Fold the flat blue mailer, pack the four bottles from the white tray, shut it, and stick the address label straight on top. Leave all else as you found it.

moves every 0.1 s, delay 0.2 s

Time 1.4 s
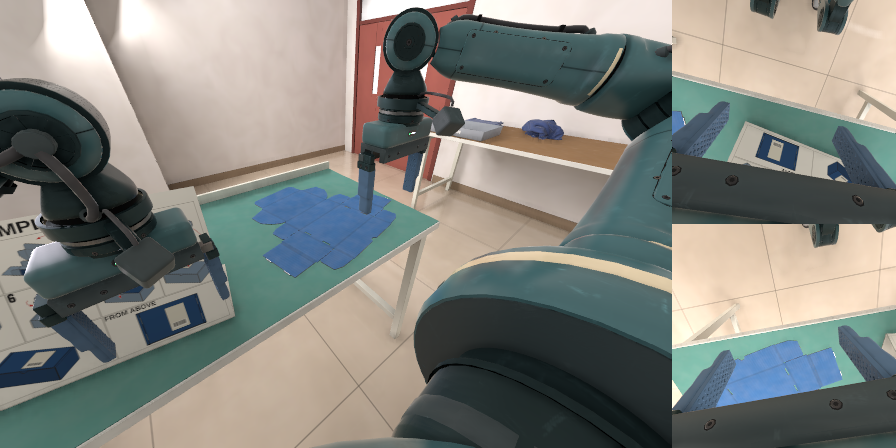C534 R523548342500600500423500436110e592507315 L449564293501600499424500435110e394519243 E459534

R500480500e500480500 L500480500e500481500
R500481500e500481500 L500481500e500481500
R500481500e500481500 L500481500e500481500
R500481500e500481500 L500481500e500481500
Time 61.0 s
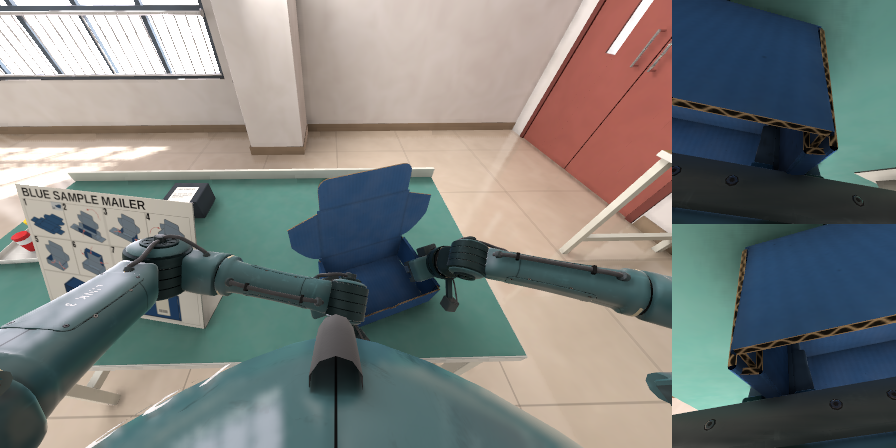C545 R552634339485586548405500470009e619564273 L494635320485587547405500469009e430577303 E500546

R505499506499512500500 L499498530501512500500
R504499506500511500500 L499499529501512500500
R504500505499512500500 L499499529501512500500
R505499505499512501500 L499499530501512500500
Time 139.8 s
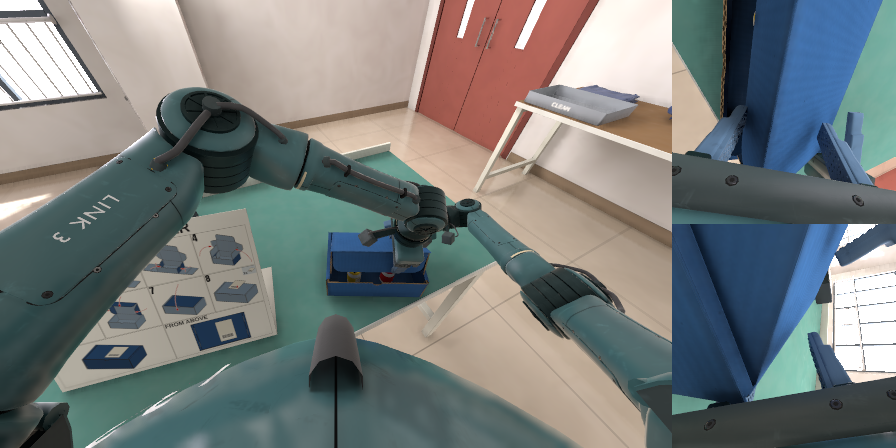C545 R537623363406534500466406500050e587584291 L534614335501595532504468595075e466530310 E500546

hold
hold
L500505496489499501500
L499507491478498501500
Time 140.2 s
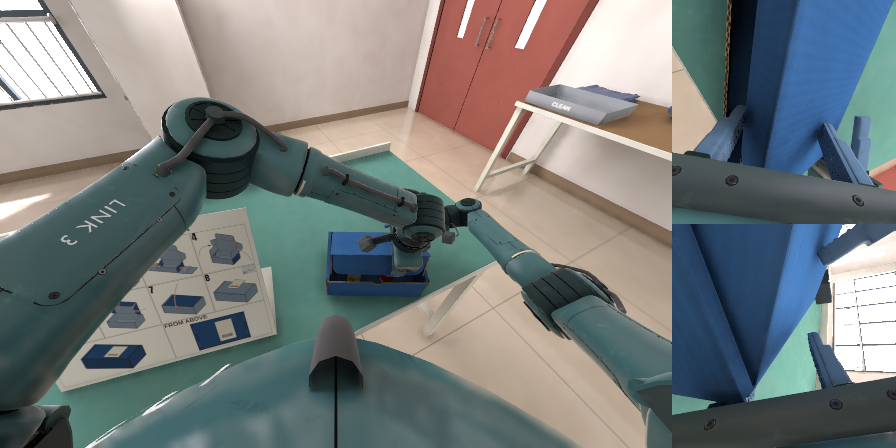C545 R537622363406534500466406500050e587584290 L534615334502594533504467594076e466531310 E500546

R500501499 L499509491472499501500
L499509493471499501500
L499509494473500500500
L499508496477500500500
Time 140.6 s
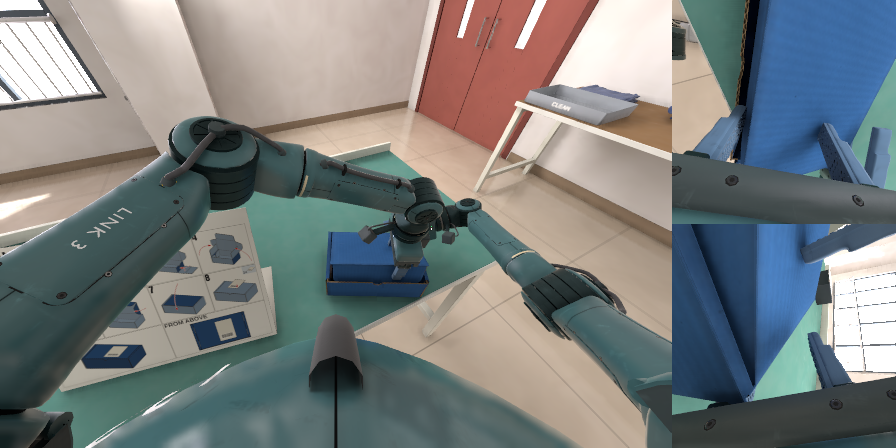C545 R537622363406534500466406500050e587584290 L534617332500600509503491600077e465537311 E500546

L499506497484500500500
hold
L500501498497500500500
hold
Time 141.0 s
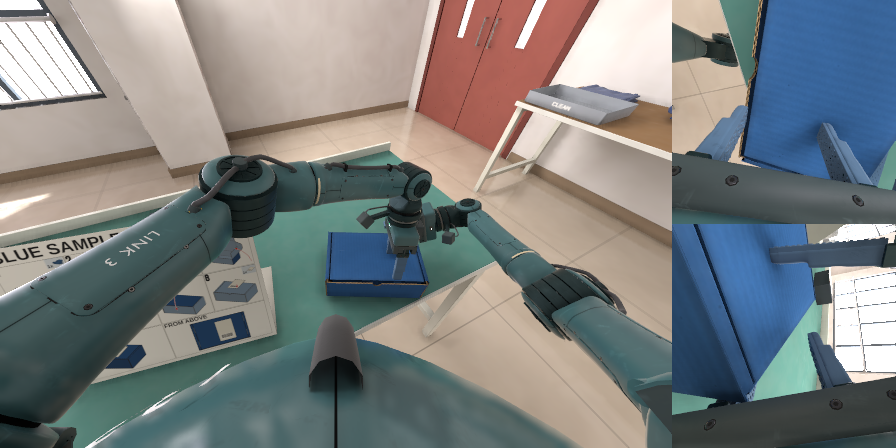C545 R537622363406534500466406500050e587584290 L534619331500598479503521598075e470547309 E500546

hold
L500500500500500500500
hold
hold
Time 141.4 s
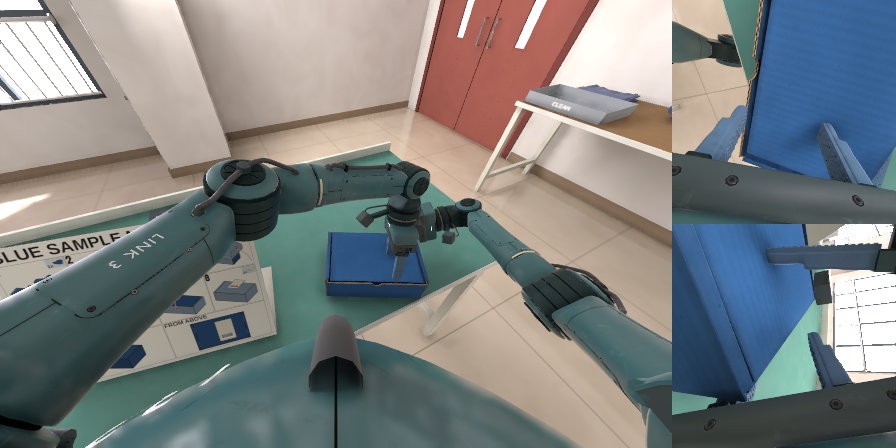C545 R537622363406534500466406500050e587584290 L534619331500597477503523597075e470547308 E500546

hold
hold
R500501500 L500501499499500500500
L500501498498500501500
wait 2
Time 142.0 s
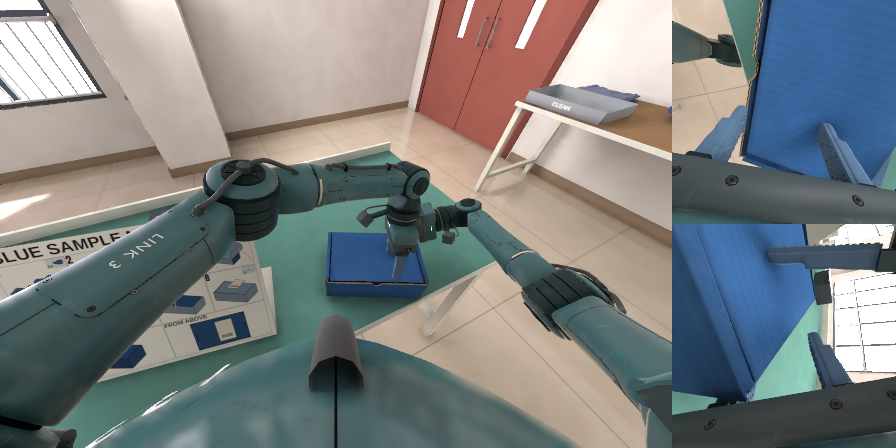C545 R537623363406534500466406500050e587584290 L534619331500597477502523597075e470547308 E500546

R505479507500500500480 L498477498499499500460
R512457513500501500500 L495453497500498500460
R521451513502506502500 L483445496503494500460
R527460509502513505500 L471451492504491501464e455462511
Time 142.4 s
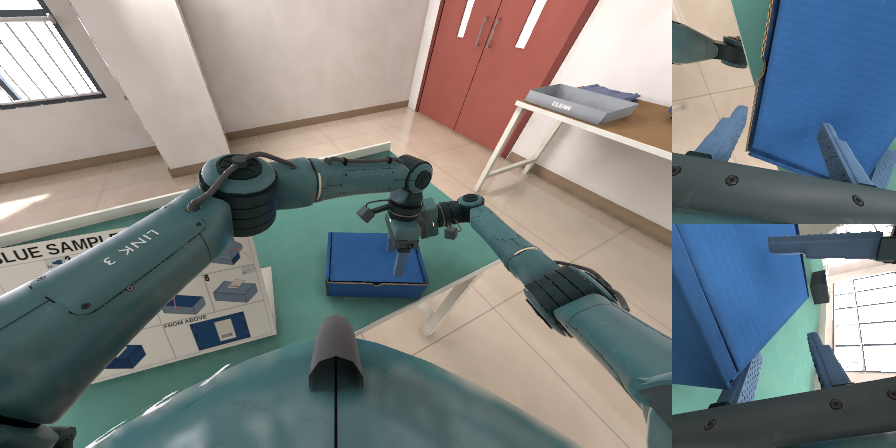C545 R539616365406534500466406500044e588583291 L533612330499597476501524597071e470545309 E500546

R534475510503521509500 L462455491505488501500e451461508
R538489511504526511500 L459458490505486502500e449465502
R540498512504528512500 L457459489505486502500e450468497
R541501512504529512500 L457459489506486502500e452468492
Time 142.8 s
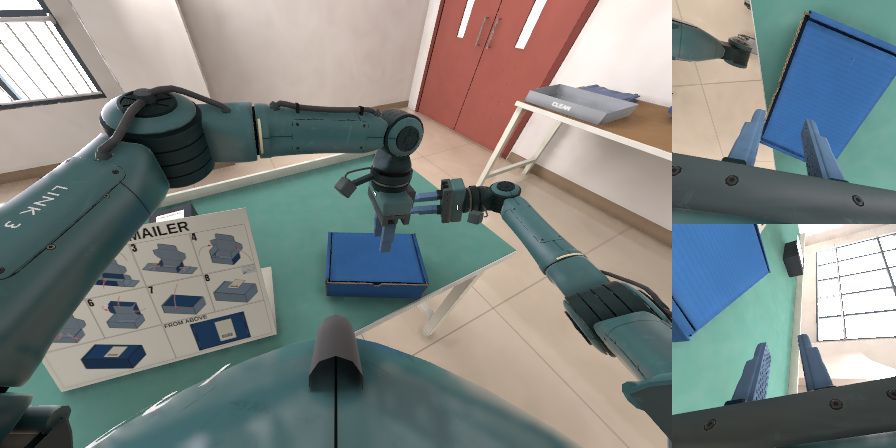C545 R553602370407523528477403504030e601584279 L518589326501599485484515598031e446526313 E500546

R541502512504529511500 L457459489506486502500e454468487
R539501511504526510500 L457460489506486502500e457471484
R525501506503516507500 L457460490506486502500e458472480
R508501502501506503500 L460462490505487502500
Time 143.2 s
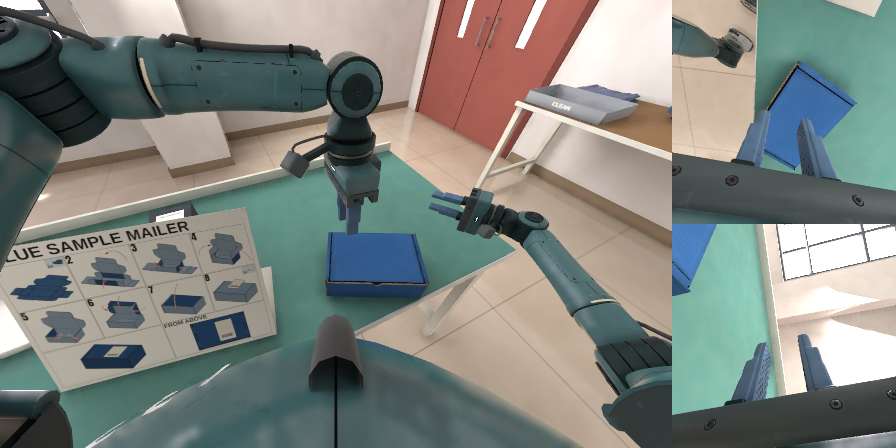C545 R569602374421508561493400504030e604590267 L502573322501600493466507594030e431515310 E500546

L475476494503491501500
L491492498
hold
hold
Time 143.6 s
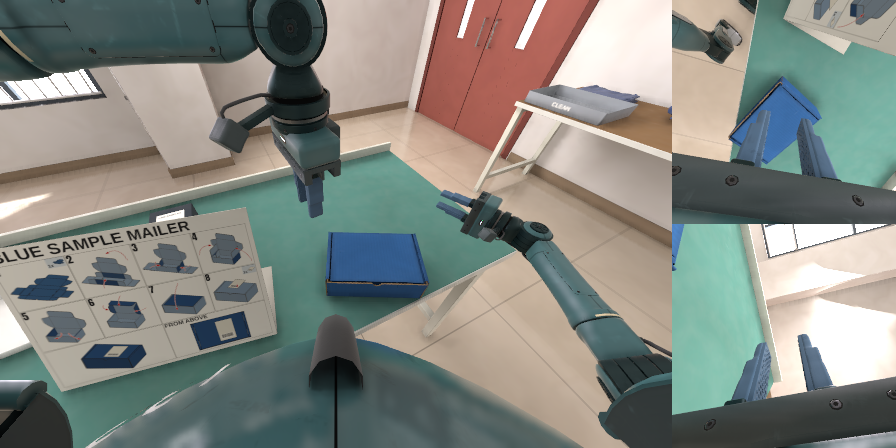C545 R573602375427503569498400502030e604593263 L489560319500600501452500588030e416506303 E500546

hold
R500500500 B500500505
B500500513
B500500523
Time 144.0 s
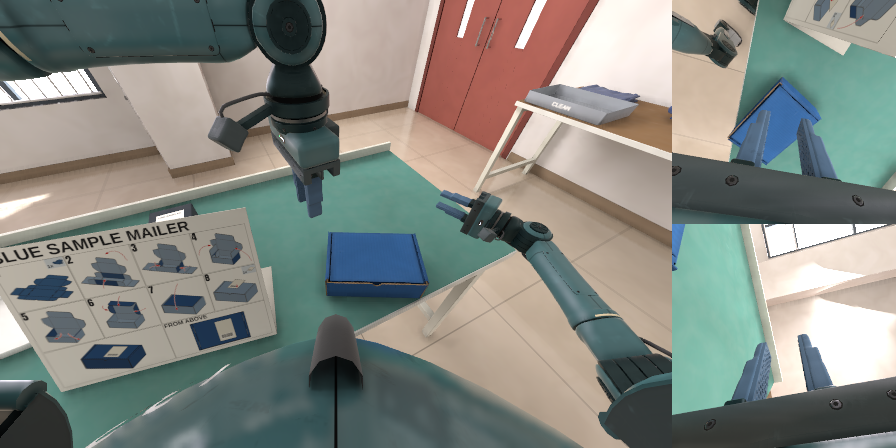C545 R573602375427503569498400502030e604593263 L489560319500600500452500588030e416506303 E500546

B500500532
B500500540
B500500548
B500500555
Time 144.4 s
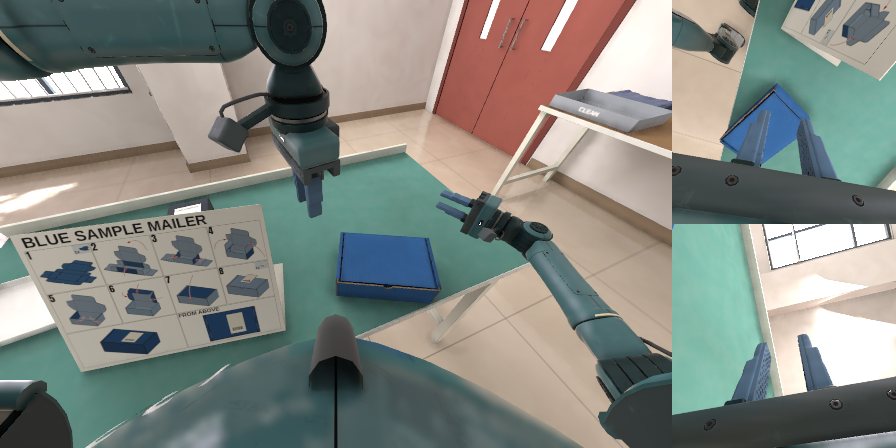C545 R573602375427503569498400502030e604593263 L489561319500600500452500588030e416506303 E500546

B500500562
B500500568
B500500573
B500500576
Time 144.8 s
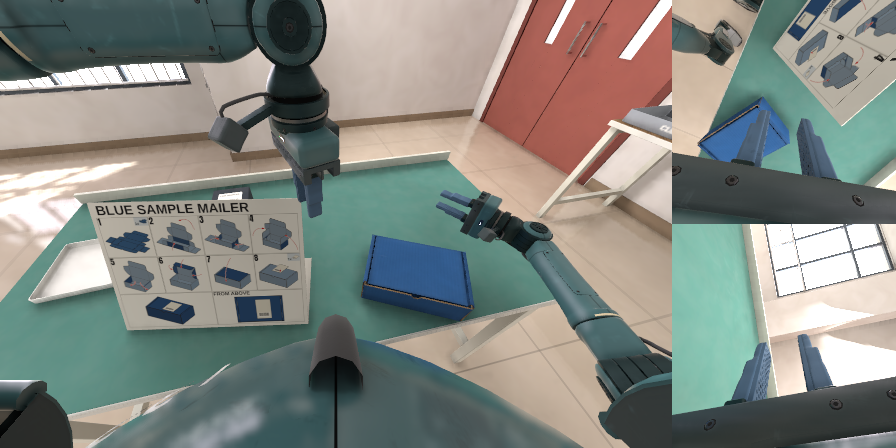C545 R573602375427503569498400502030e605593260 L489561319500600500452500588030e418506305 E500546

B500500579
B500500580
B500500581
B500500580
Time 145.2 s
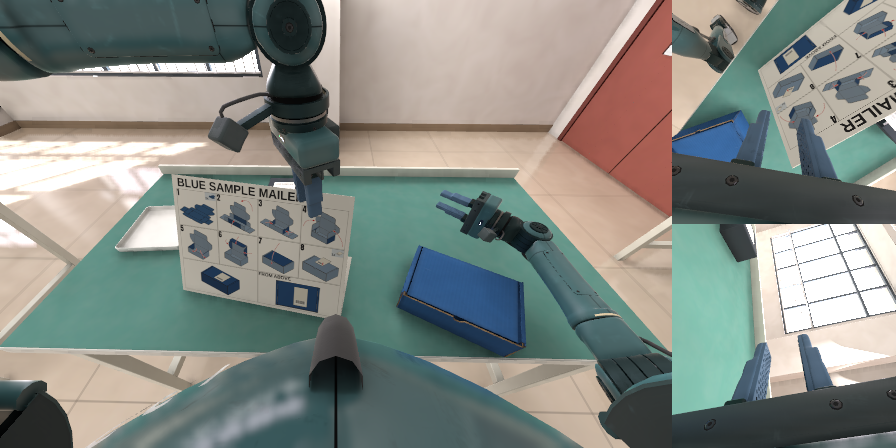C545 R573602375427503569498400502030e604593263 L489561319500600500452500588030e416506303 E500546

B500500579
B500500576
B500500572
B500500567
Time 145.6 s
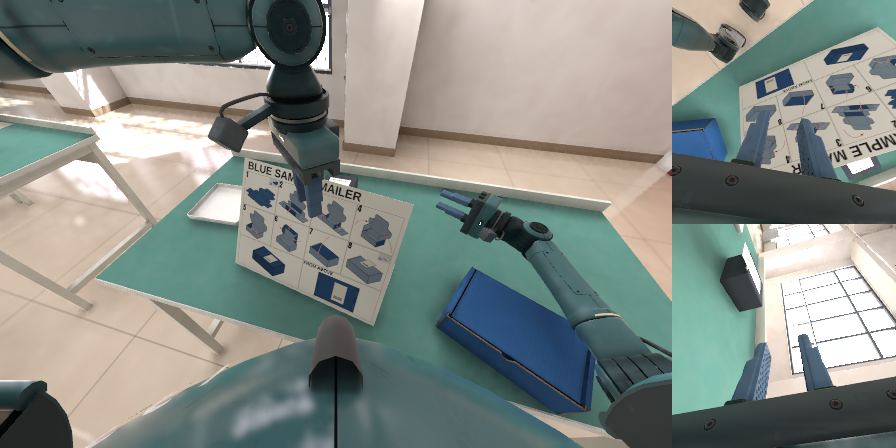C545 R573602375427503569498400502030e604593263 L489561319500600500452500588030e416506303 E500546

B500500561
B500500554
B500500547
B500500540
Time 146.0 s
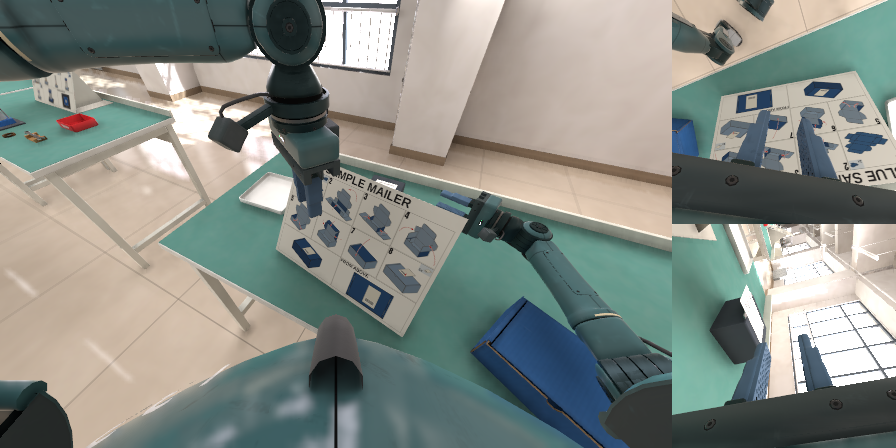C545 R573602375427503569498400502030e604593263 L489561319500600500452500588030e416506303 E500546

B500500531
B500500522
B500500512
hold
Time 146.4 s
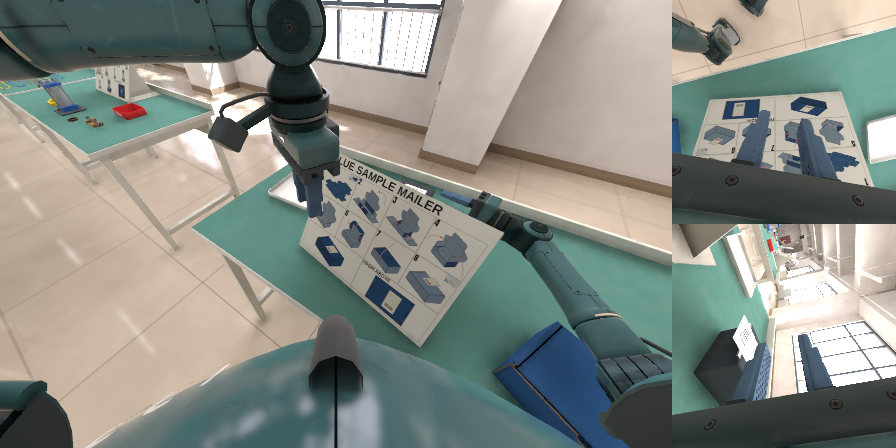C545 R573602375427503569498400502030e604593263 L489561319500600500452500588030e416506303 E500546

hold
hold
Re506495500
R499500500e512489501
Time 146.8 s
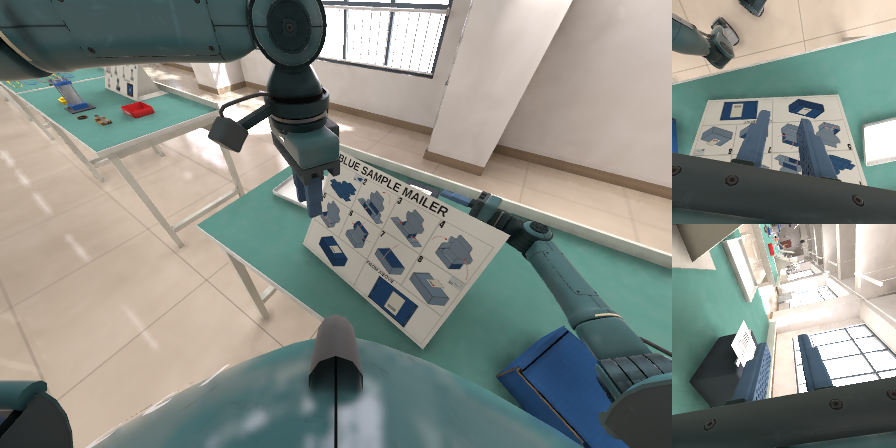C545 R573602375427503569498400502030e604593263 L489561319500600500452500588030e416506303 E500546

Re515485502
Re514484502
R500500500e513484503
Re512485504
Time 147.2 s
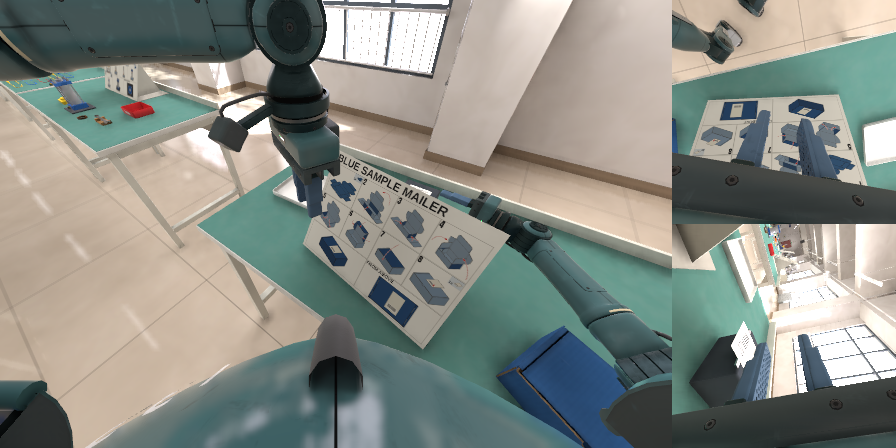C545 R573602375427503569498400502030e608589263 L489561319500600500452500588030e416506303 E500546

R499500500e511485504
Re508488504
hold
hold
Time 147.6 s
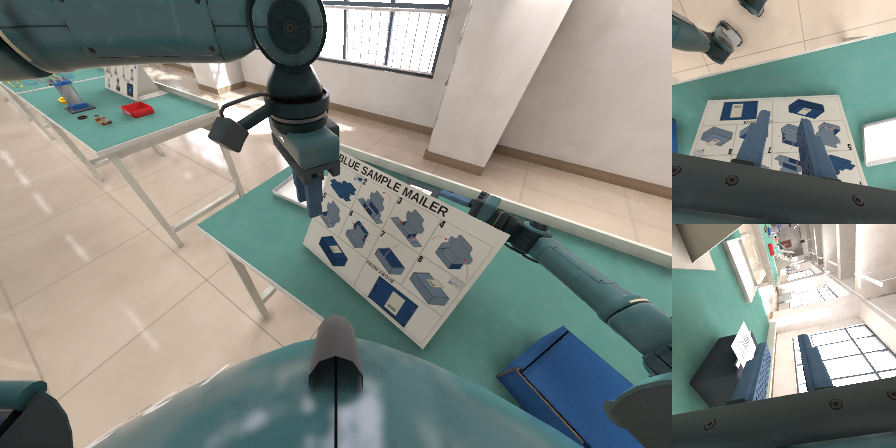C545 R573602375428503569498400502030e614581265 L489561319500600500452500588030e416506303 E500546

R500503501
R498517505e486514506
R495533510e472525511
R494542512500501500500e463528515
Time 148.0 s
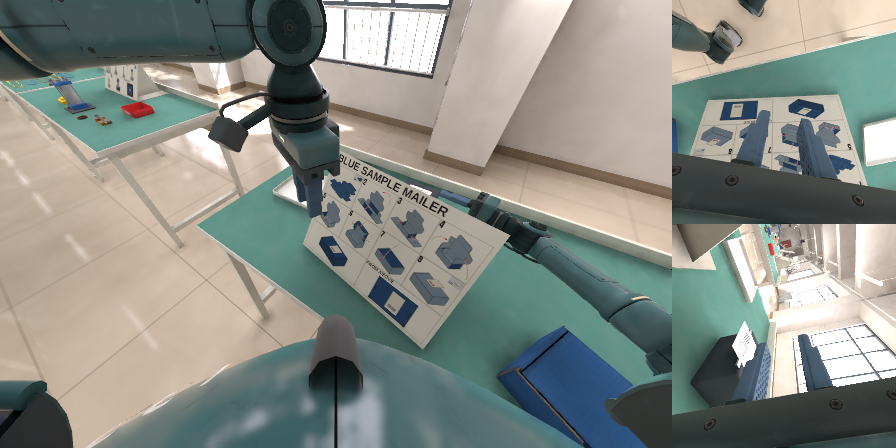C545 R573603376428503569497400502030e614581265 L489561319500600500452500588030e416506303 E500546

R494540512500502500500e462522517
R496526507e476512512
Re492504504
hold
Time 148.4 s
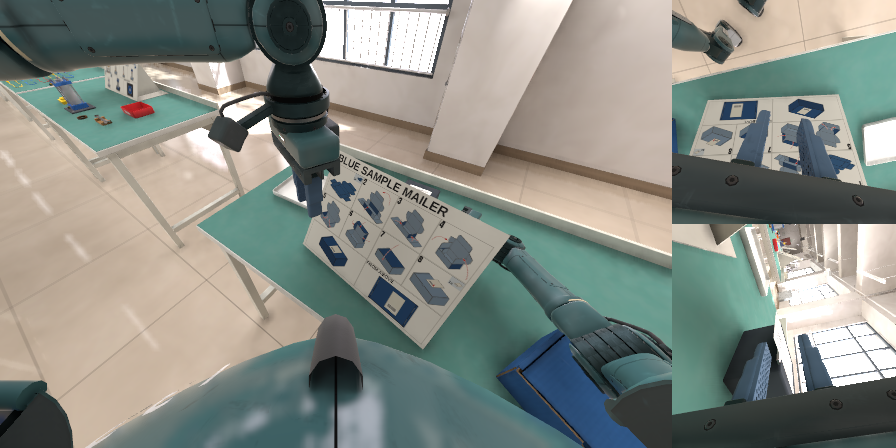C545 R570620381428503570498400502030e598592273 L489561319500600500452500588030e416506303 E500546

R500500499
R499501501
R492501509e489501509
R484501517e481500518
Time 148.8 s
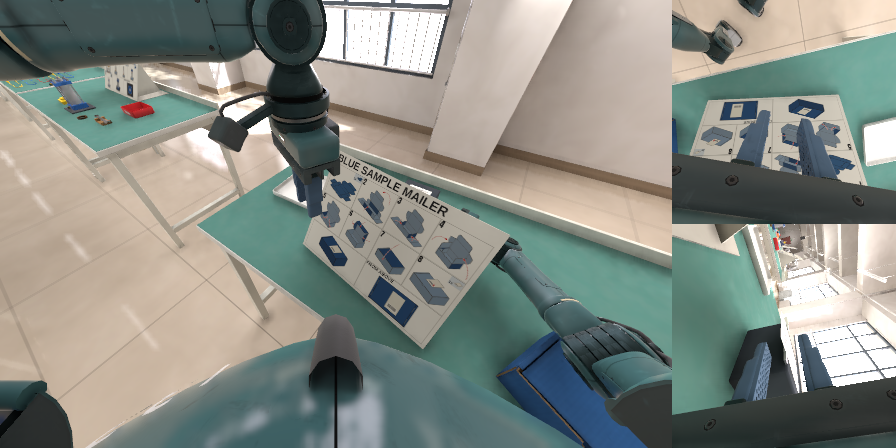C545 R570620381429503570498400502030e597593273 L489560319500600500452500588030e416506303 E500546

R480502521
R482503520
R488502512
hold
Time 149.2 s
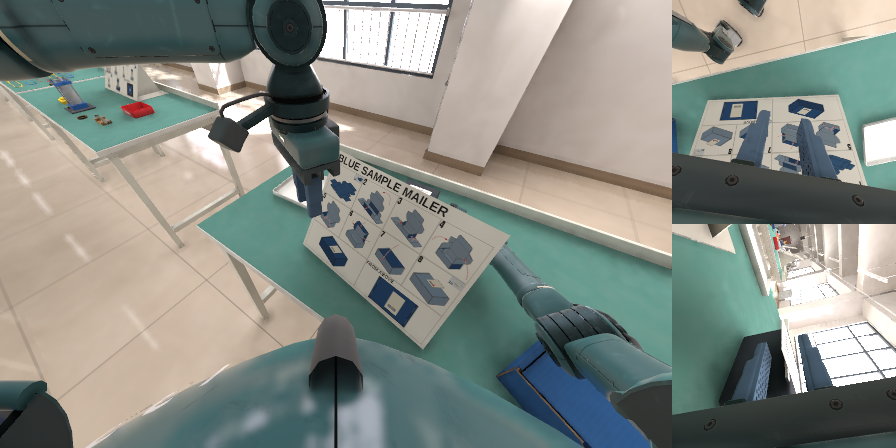C545 R563621389429503570498400502030e589591282 L489561319500600500452500588030e416506303 E500546

hold
R501500500
hold
R500500500499500500470
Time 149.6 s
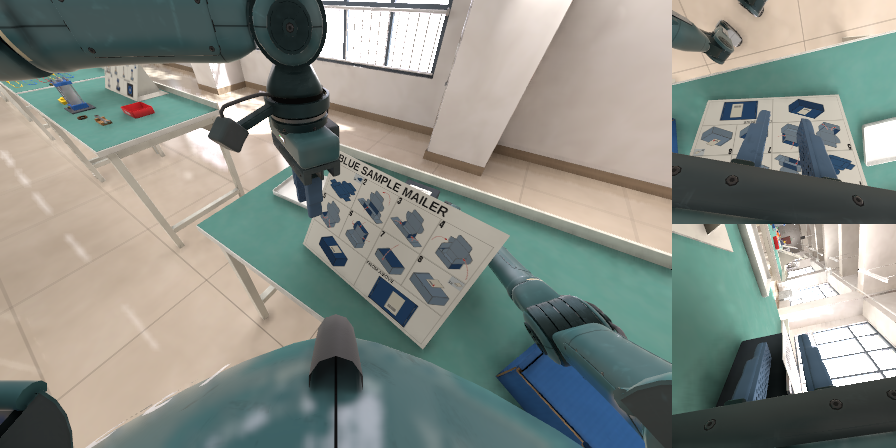C545 R562621390429503570498400502030e588591283 L489561319500600500452500588030e416506303 E500546

hold
R500500500500500500500
hold
hold
hold
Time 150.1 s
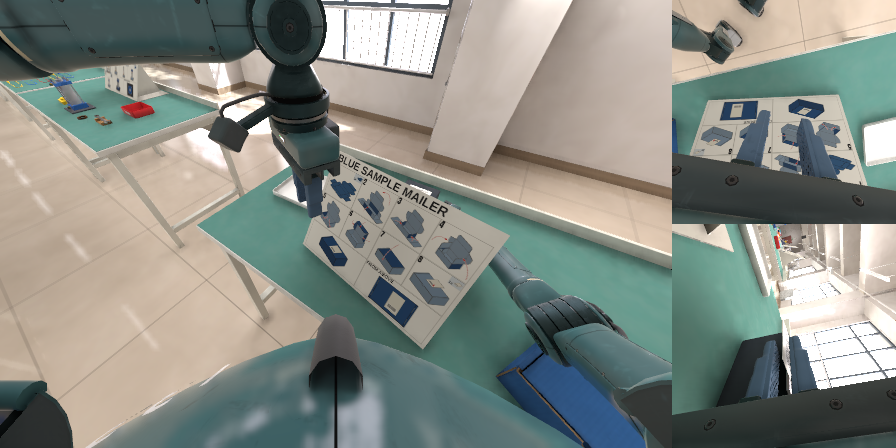C545 R562621390429504570497400503004e588591283 L489561319500600500452500588030e416506303 E500546

R500501500
R499496498
R497489496
R495482491
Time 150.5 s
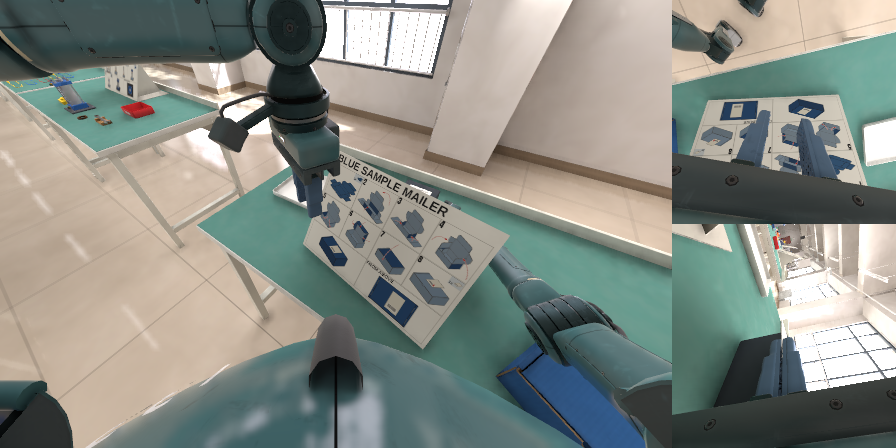C545 R562621390429503570498400502000e588591283 L489561319500600500452500588030e416506303 E500546

R496475489
R502468488
R508462488
R512459488
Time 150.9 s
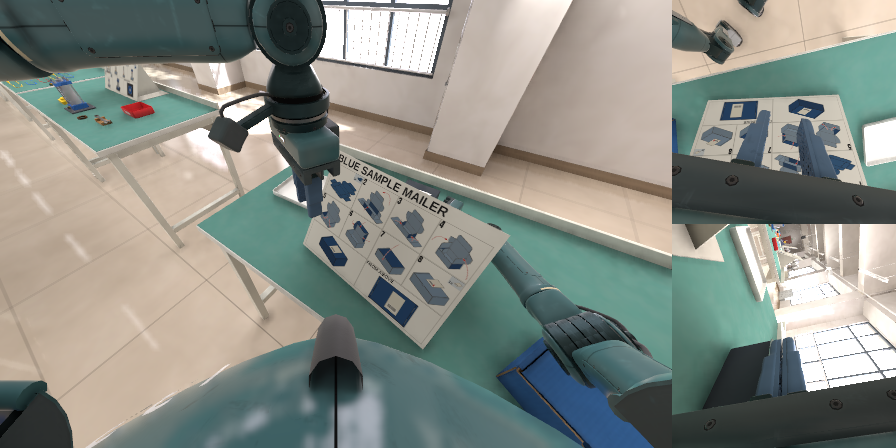C545 R560614387429504570497400503000e594593276 L489561319500600500452500588030e416506303 E500546

R511461490e527484487
R506476494
R502492498
hold
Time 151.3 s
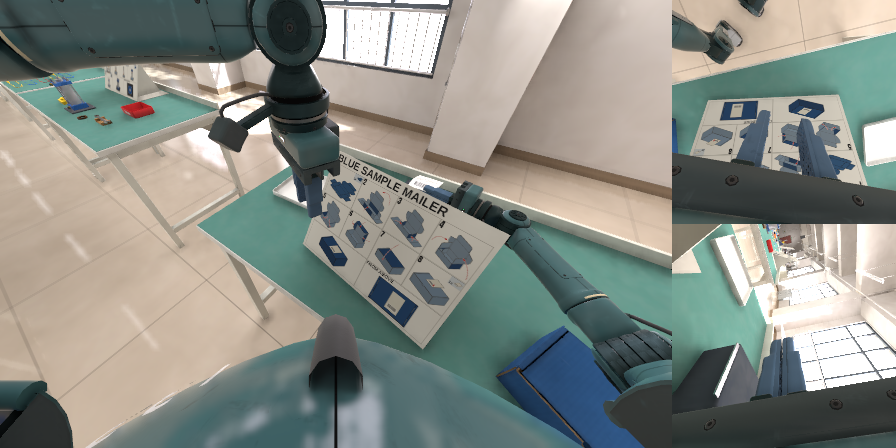C545 R564596382429504570497400503000e607587268 L489561319500600500452500588030e416506303 E500546

hold
hold
hold
B500500499
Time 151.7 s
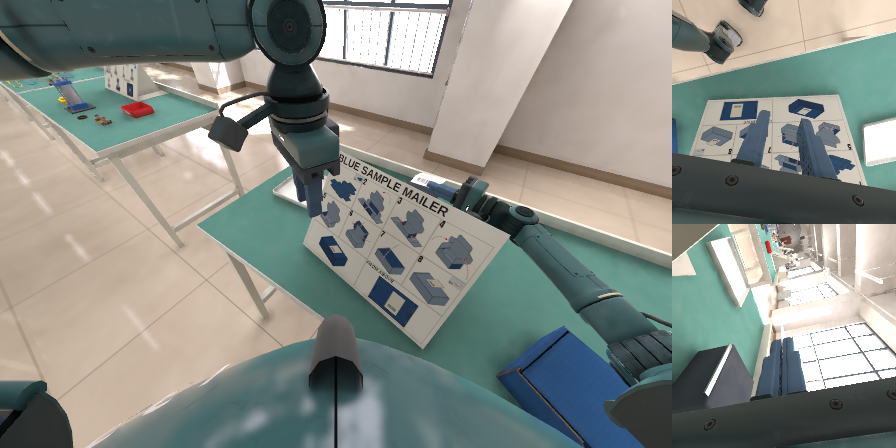C545 R564595381429504570498400503000e607587268 L489560319500600500452500588030e416506303 E500546

B500500492
B500500483
B500500473
B500500464
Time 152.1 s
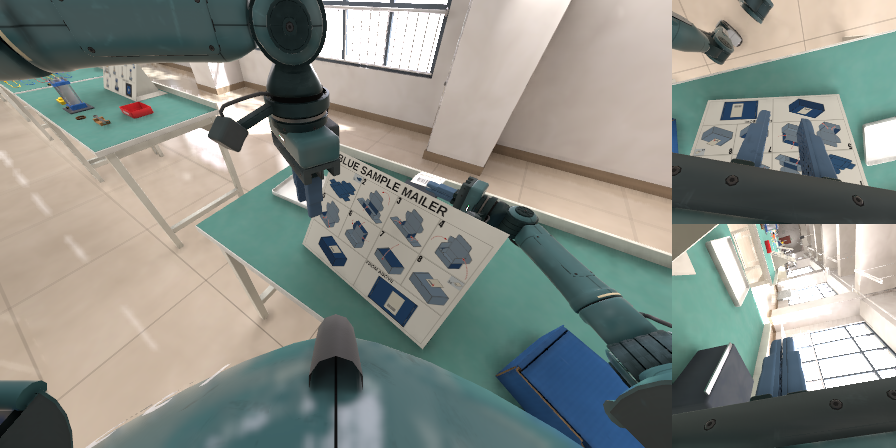C545 R564595381429504570498400503000e608587267 L489560319500600500452500588030e417506303 E500546

B500500456
B500500449
B500500442
B500500435
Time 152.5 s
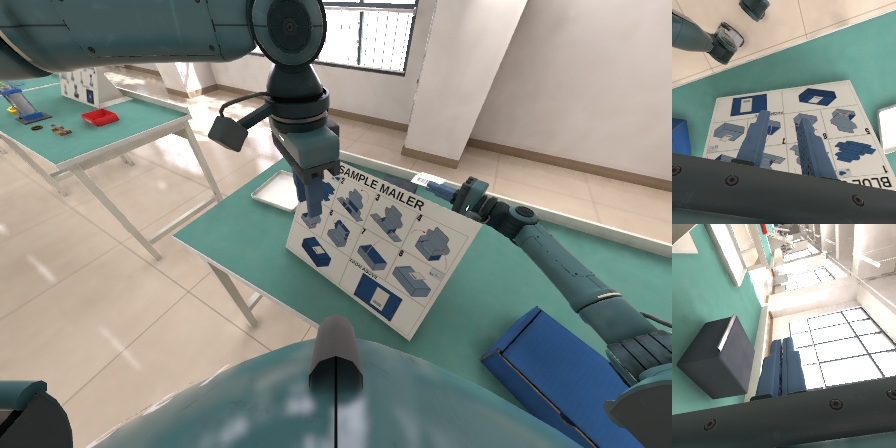C545 R564595381429504570498400503000e608587266 L489560319500600500452500588030e417506304 E500546

B500500430
B500500426
B500500423
B500500420
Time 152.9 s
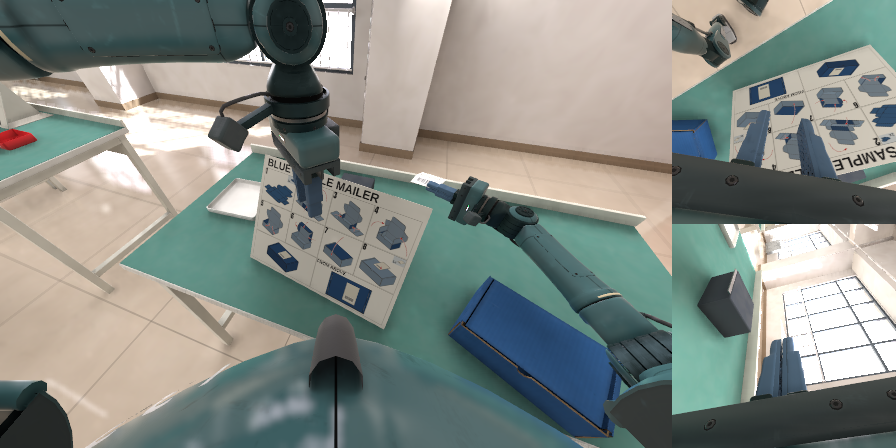C545 R564595381429504570498400503000e608587265 L489560319500600500452500588030e418506305 E500546

B500500419
B500500419
B500500420
B500500422
